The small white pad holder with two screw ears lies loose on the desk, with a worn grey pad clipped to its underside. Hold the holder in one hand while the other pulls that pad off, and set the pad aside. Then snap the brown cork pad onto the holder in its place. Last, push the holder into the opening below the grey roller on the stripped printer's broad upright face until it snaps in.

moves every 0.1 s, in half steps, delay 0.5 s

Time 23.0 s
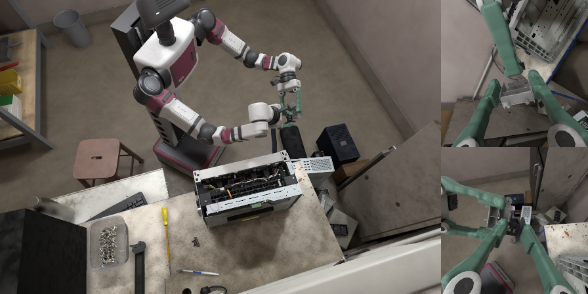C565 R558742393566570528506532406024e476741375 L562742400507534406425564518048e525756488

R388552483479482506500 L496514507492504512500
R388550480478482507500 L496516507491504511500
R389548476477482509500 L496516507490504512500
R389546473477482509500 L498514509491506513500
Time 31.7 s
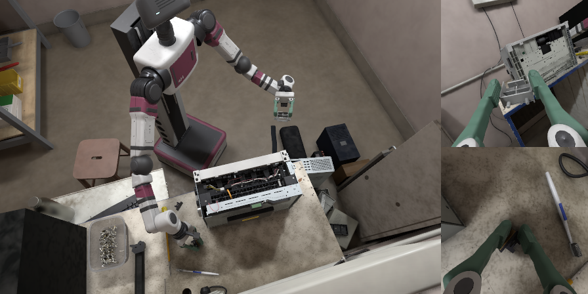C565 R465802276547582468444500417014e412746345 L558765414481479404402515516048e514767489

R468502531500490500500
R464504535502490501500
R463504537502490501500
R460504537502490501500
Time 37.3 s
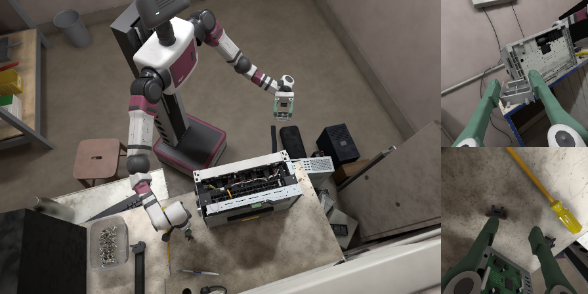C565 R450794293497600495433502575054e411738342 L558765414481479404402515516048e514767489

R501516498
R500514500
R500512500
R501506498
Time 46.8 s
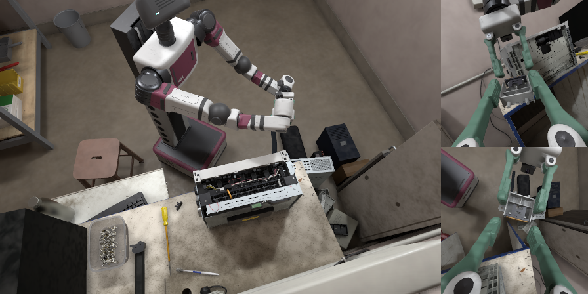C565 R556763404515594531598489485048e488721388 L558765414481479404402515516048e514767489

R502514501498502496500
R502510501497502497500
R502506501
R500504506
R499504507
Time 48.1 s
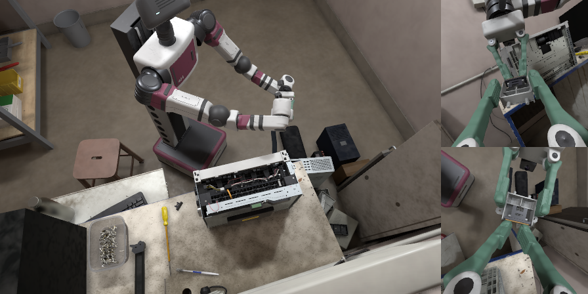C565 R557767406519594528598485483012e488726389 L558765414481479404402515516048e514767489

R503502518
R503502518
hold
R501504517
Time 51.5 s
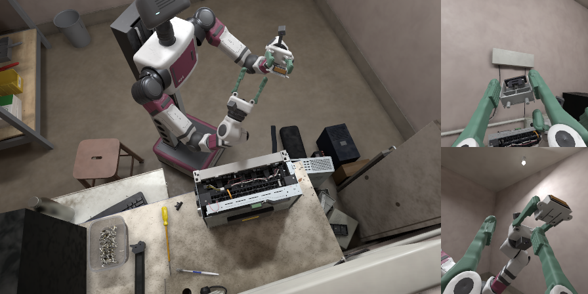C565 R519680402541438567590518461062e462761378 L536666399491448415406475525048e525747472

hold
R500498500501500498500
hold
hold
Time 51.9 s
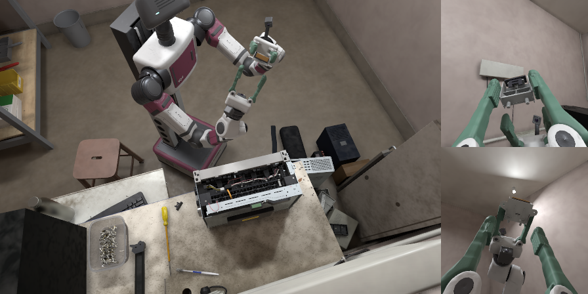C565 R518670396540423549591525466062e464762382 L524656400488440421409475533048e523744465

hold
R500504500 L500502500
R500512500e500512500 L500510500e500510500
R500518500e501520498 L499518502e501520498
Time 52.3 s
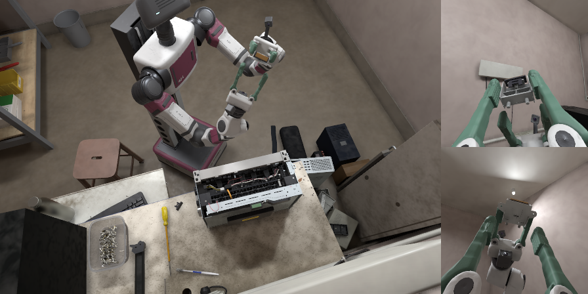C565 R518669396540422548591525467062e465761383 L524656400488440421409475534048e523744465

R500524500e503526497 L500524500e503526500
R500530500e501532498 L500530500e501530498
R500538500e500538500 L500536500e500538500
R500544500e499542502 L500542500e497544500
R500548500e496546505 L500550500e494550500
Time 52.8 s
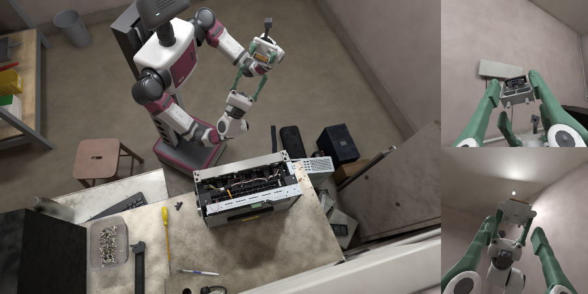C565 R518671396539422548591525467062e465762383 L523658400488440421409475534048e523745465

R500548500e496546505 L500550500e494550500
R499542502e499542502 L500542500e498542499
R499538502e501538498 L500536500e501538498
R500540500e500540500 L499540502e500540500
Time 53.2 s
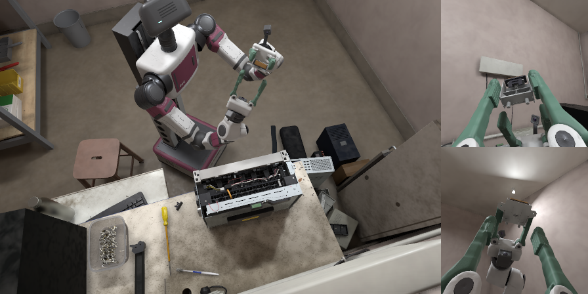C565 R519679396539422548591525467062e465769383 L524665400488440421409475534048e523752465

R500538500e501540498 L499540502e500540500
R500538500e501540498 L500538500e500540500
R500540500e498540499 L500540500e498540499
R500540500e500540500 L500540500e498540499
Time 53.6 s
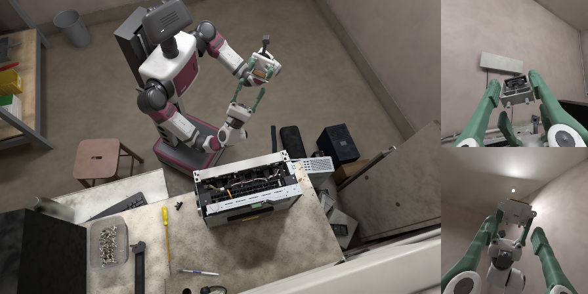C565 R519688396539422548591525467062e465779384 L524674400488440421409475534048e522762465

R500538500e501540498 L500536500e501538498
R500540500e500540500 L500538500e501540498
R499540502e500540500 L500540500e498540499
R499538502e500540500 L500540500e498540499
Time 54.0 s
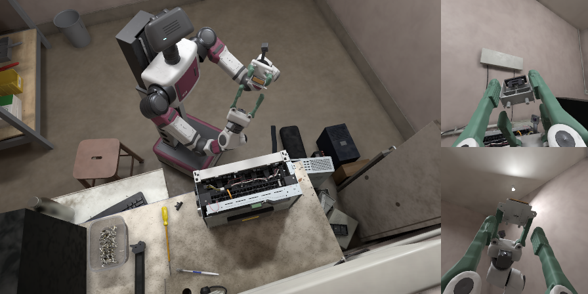C565 R519698396539422548591525467062e465788384 L524684400488440421409475534048e522771465

R500536500e501538498 L499538502e500538500
R500538500e500538497 L499536502e500538500
R500538500e500538497 L500536500e500538500
R500540500e500540500 L500540500e498540499
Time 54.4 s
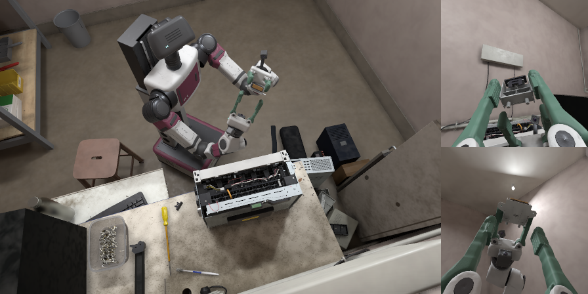C565 R519707396539422548591525467062e465797384 L524693400488440421409475534048e522780465

R500540500e500540500 L500540500e498542499
R500538500e500540500 L500538500e500540500
R499540502e500540500 L498540499e498540499
R499538502e498540499 L500538500e500540500
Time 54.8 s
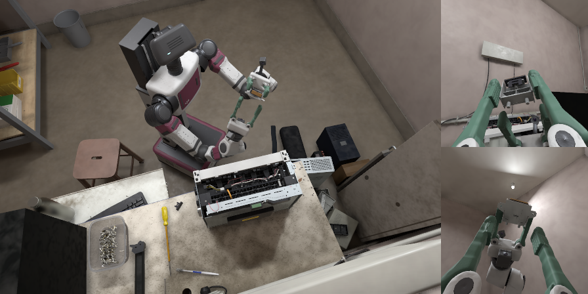C565 R519714396539422548591525467062e465806384 L524701400488440421409475534048e522789465

R500540500e498540499 L500538500e500540500
R500538500e500538497 L499538502e500538500
R500538500e501538498 L500538500e500540500
R500540500e500540500 L500540500e500542500
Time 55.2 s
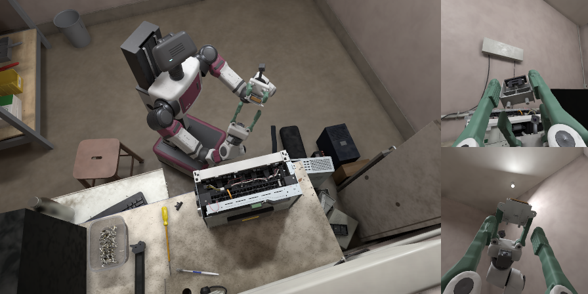C565 R519724396539422548591525467062e465815384 L524711400488440421409475534048e522798465

R500540500e500540500 L500540500e500540500
R500538500e500540500 L500540500e500540500
R499538502e501540498 L499538502e500540500
R499540502e500540497 L499538502e500540500
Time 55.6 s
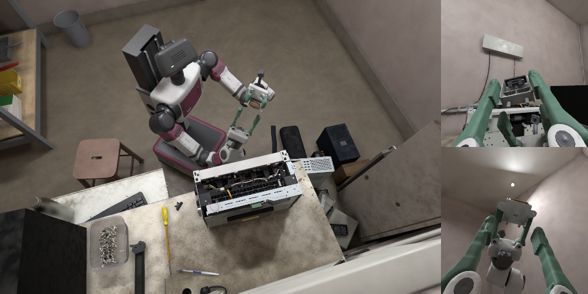C565 R519733396539422548591525467062e465824384 L524720400488440421409475534048e522806465

R500540500e498540499 L500540500e500540500
R500540500e498540499 L500540500e498540499
R500538500e501538498 L500538500e500538500
R500530500e504534495 L500530500e504532498
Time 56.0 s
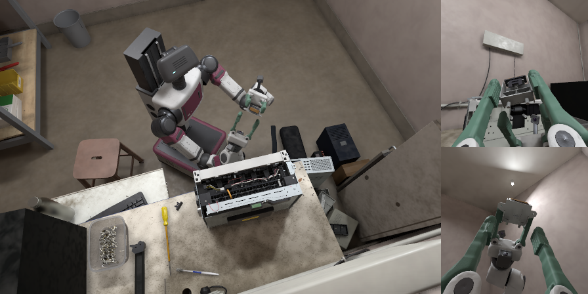C565 R519742396539422548591525467062e465832384 L524729400488440421409475534048e522815465

R500522500e505528494 L500522500e507524498
R499516502e503520497 L500516500e503518500
R499510502e498510499 L499510502e500510500
hold
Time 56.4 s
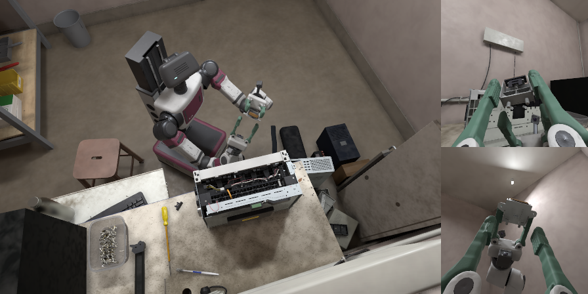C565 R518750396539422548591525467062e465841384 L524736400488440421409475534048e522824465

hold
hold
E500499
L500500500 E501484
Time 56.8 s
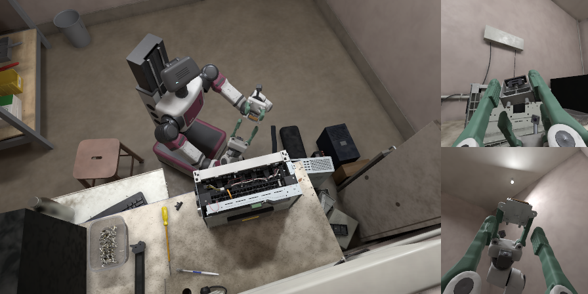C565 R519756396539422548591525467062e465848383 L524742400488440421409475534048e523830465

R500500500 E502456
E503422
E503396
E503384
E503392
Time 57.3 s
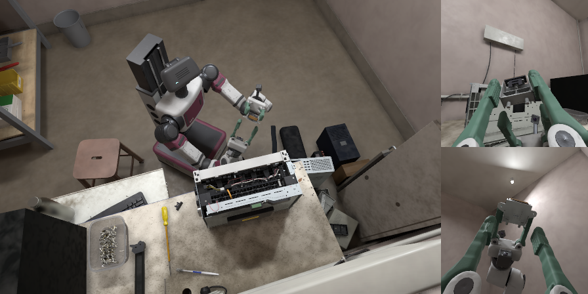C565 R518756396539422548591525467062e465848383 L524742400488440421409475534048e523830465

E503416
hold
hold
hold
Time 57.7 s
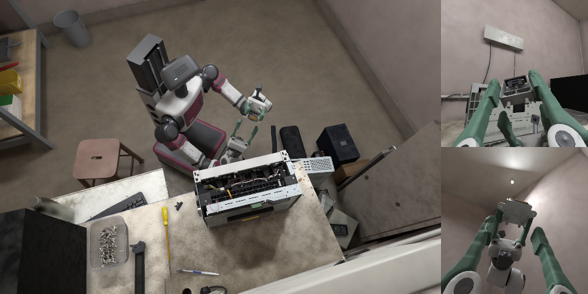C565 R519756396539422548591525467062e465848383 L524742400488440421409475534048e523830465

hold
hold
hold
hold
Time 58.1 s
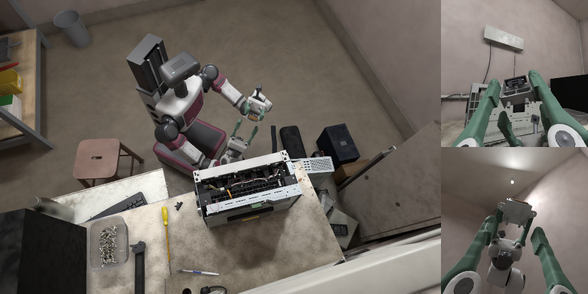C565 R519756396539422548591525467062e465848383 L524742400488440421409475534048e523830465

R505490507
R511482512
R511480515499500501500
R511482512
R509486511
R506488508
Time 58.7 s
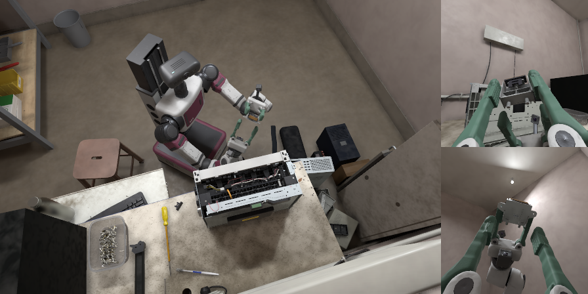C565 R519756396539422548591525467062e465848383 L524742400488440421409475534048e523830465

R503492506
hold
hold
hold
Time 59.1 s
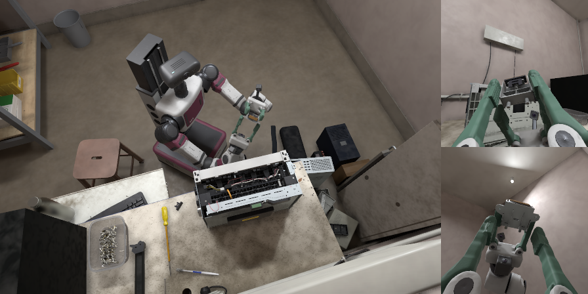C565 R521752399540422549591525467062e469845384 L524742400488440421409475534048e523830465

R499500499499498499476
hold
R500500500500500500500
hold
hold
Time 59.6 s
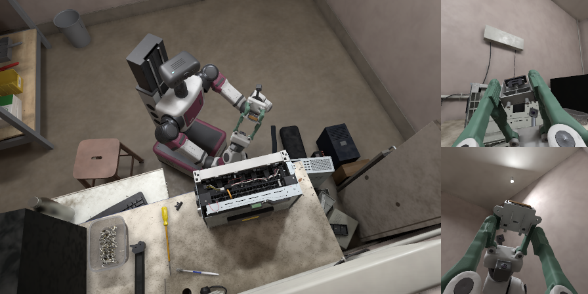C565 R522750400540422549591526467062e470843384 L524742400488440421409475534048e523830465

hold
hold
hold
hold
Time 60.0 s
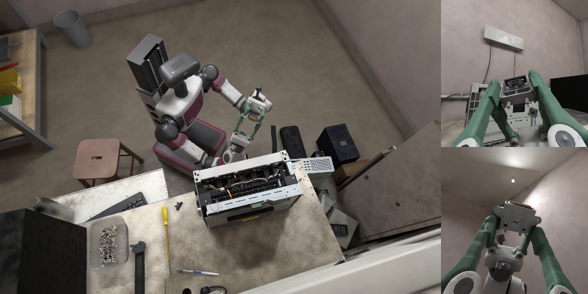C565 R522750400539422549591525467062e470843384 L524742400488440421409475534048e523830465

hold
hold
hold
L497504497
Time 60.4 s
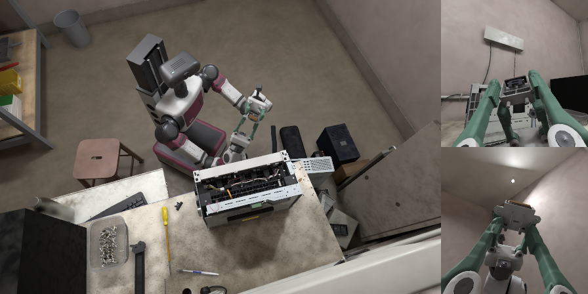C565 R521751400539422549591525467039e470844384 L524742400488439421409475534048e523830465

hold
hold
hold
hold
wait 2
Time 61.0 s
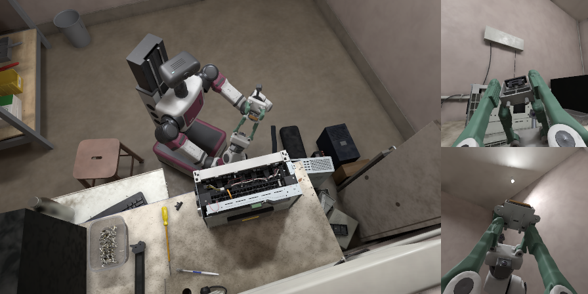C565 R521751400539422549591525467038e470844384 L524742400488439422409475533048e523830465

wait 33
R502494504500500500520
hold
hold
hold
hold
R500496503
hold
hold
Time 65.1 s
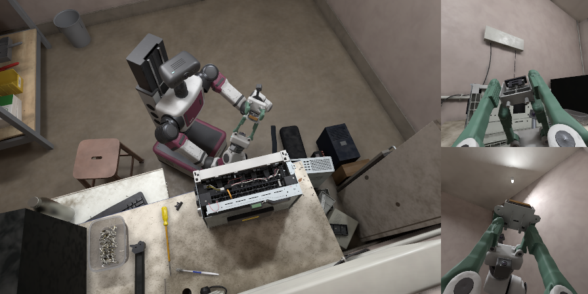C565 R521751400540422549591525467039e470844384 L524742400488439422409475533048e523830465

hold
hold
R501500501504502498500
R502498504511504497500
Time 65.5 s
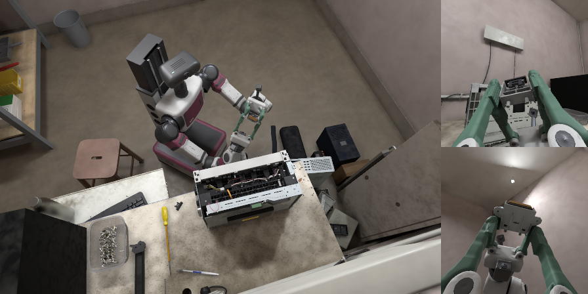C565 R522750400539422549591525467058e470843384 L524742400488440421409475534048e523830465

R502496504511504497500
R500498503507502498500
hold
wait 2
R500500500500500500486
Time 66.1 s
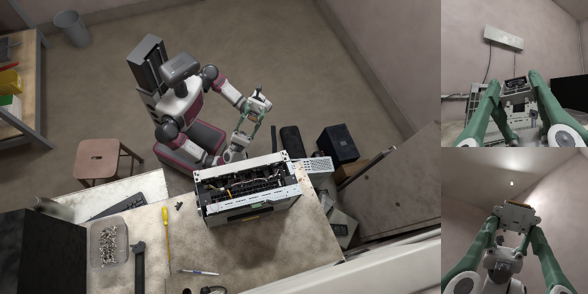C565 R522750400539421547591525467058e471845387 L524742400488440421409475534048e523830465

hold
hold
hold
hold
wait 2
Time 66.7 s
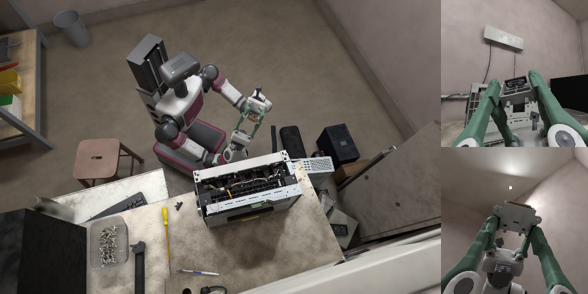C565 R522750401539418543591526467058e471845390 L524742400488440421409475534048e523830465

R500500500500500500494
hold
hold
L500500500500500500512
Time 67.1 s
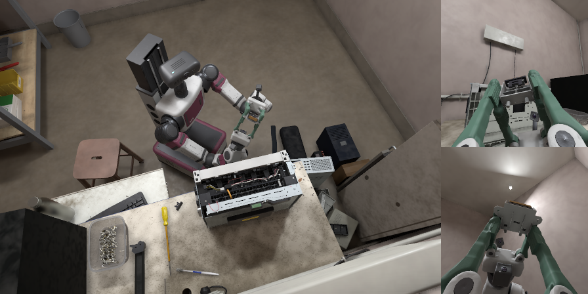C565 R522750401539418543591526467049e471845390 L524742400488440421409475534048e523830465

hold
hold
hold
hold
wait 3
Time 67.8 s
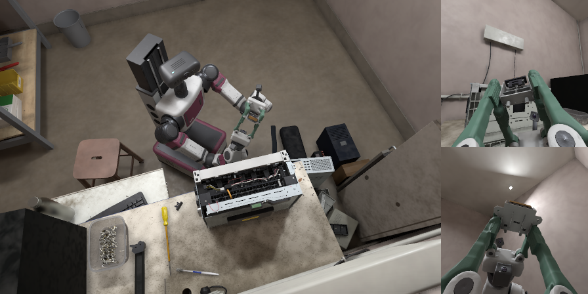C565 R522750401539418543591526467049e471845390 L524742400488440421409475533048e523830465

L499502504
L499506510
L502514518
L506522529
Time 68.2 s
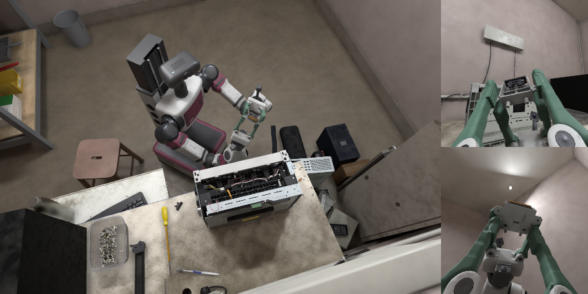C565 R522750401539418543591526467049e471845390 L524742400488440421409475534060e523830465

R494496497501494499500 L507522531
R481490494507484495500 L511520524501498499500
R462482482514468491500 L519510506506496497500
R440472470520448483500 L525494485508496497500
R429466463524438479500 L527486470510494495500
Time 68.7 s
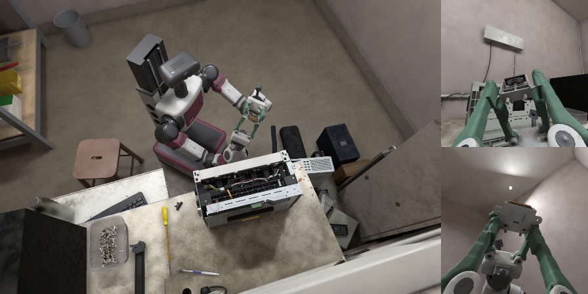C565 R522750401539418543591526467049e471845390 L524744402488440421409475533060e523832467

R427466461527434476500 L527484465511492494500
R430468461526432475500 L525482463512492492500
R434472462524432470500 L522480463512492492500
R440476462523432469500 L519480458514492494500
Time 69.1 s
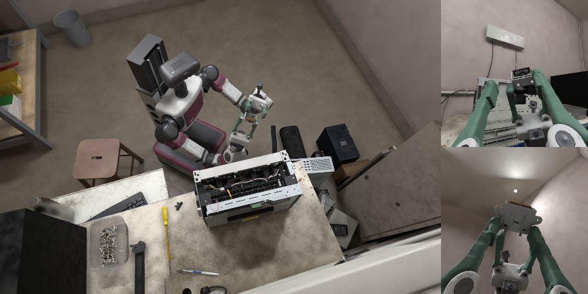C565 R518748399530415543595524481049e471845389 L527748407488441420408475532060e524835472

R447478463521434468500 L518480457514492494500
R454480461521434468500 L516480455514492494500
R461482459520432466500 L515480454514490494500
R467484456518434465500 L513482453514490494500
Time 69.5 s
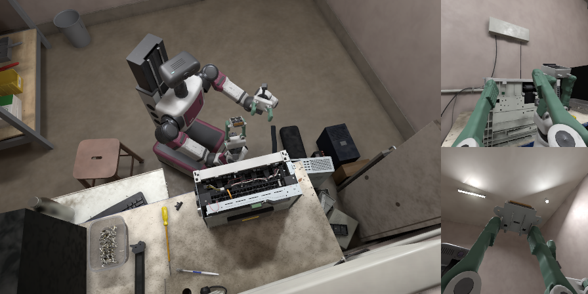C565 R502741390496406533595507531049e474842389 L533744399490449415406477525060e528826470

R472484453517434467500 L513482455514490494500
R478486453515434465500 L512482457514490494500
R482488454515434462500 L511482458512492495500
R485490457515436462500 L509482460512490495500
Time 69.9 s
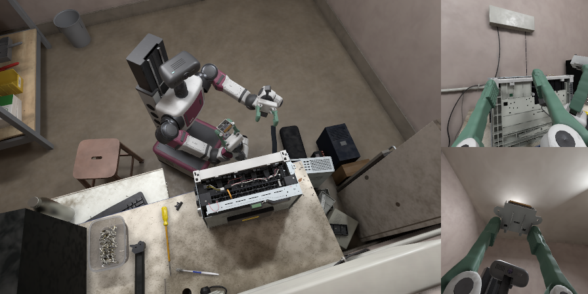C565 R491736382463408507566479572049e479836394 L537740390492458409404480518060e530815466

R487494461515436462500 L509484463514490494500
R490498467516436461500 L508484464514490494500
R496504472516438461500 L508486467512490495500
R506512476516438461500 L508488467512490495500
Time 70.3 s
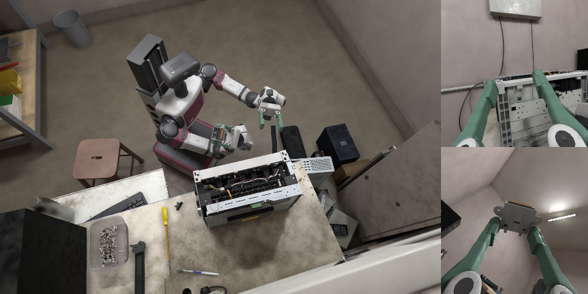C565 R485733372445421473515458589049e484828398 L540736380497468405402484509060e530804461

R516520479515436462500 L505492467514490494500
R528532484515436462500 L504494466515488495500
R539542487517438464500 L504498466515488495500
R550558486521440465500 L504504466517488496500
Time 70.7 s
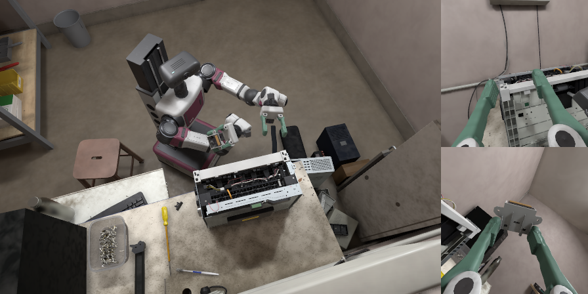C565 R482732363447443437459452578049e488820400 L542732371502478402401488501060e528792458

R560576484524440465500 L504510463520488496500
R562586486525446466500 L502516464520488496500
R557590487528456472500 L500520470517488496500
R546578491524468479500 L500518479513490498500
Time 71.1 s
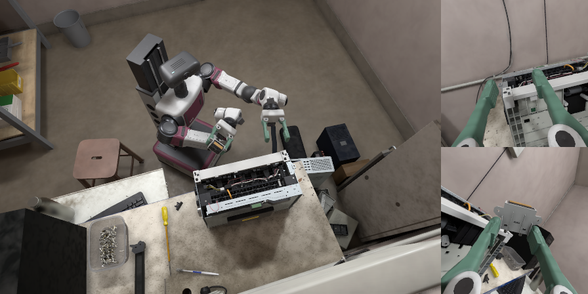C565 R485736358471465411417464541049e489816402 L543730363509488401401492492060e524781454

R529554494518480486500 L501512487508494500500
R515530498511488494500 L500506494506496500500
R506512500
hold
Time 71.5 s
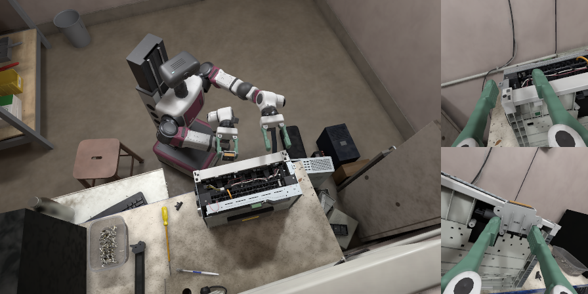C565 R498752355507484401401486495049e487822400 L544732356517502402402497483060e517771451

L500500500
hold
hold
hold
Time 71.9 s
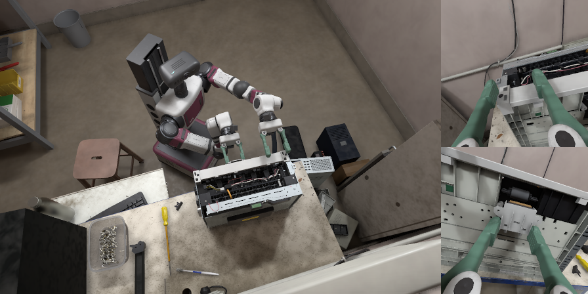C565 R505764354522496403403499478049e484828397 L544735352522508403403500478060e513766450

L500504500
L500510500
L500514500
L500516500
L500516500
L500518500
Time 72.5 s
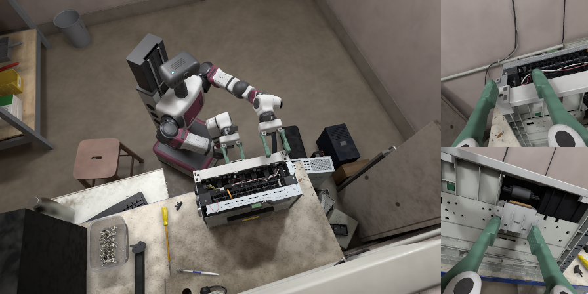C565 R505765354524497403403499476049e484828397 L544736352523509403403500477060e513766450

L501520499
hold
R501502499 L503518494
R501502499501500499500
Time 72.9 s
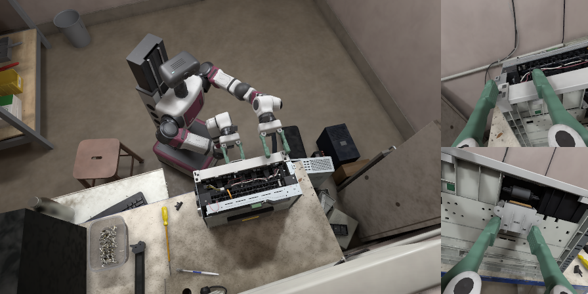C565 R505765354523497403403499477049e484828397 L544737352523507403403501477060e515770450

R503502497
hold
R503502494
R506500487501498501500 L504520493
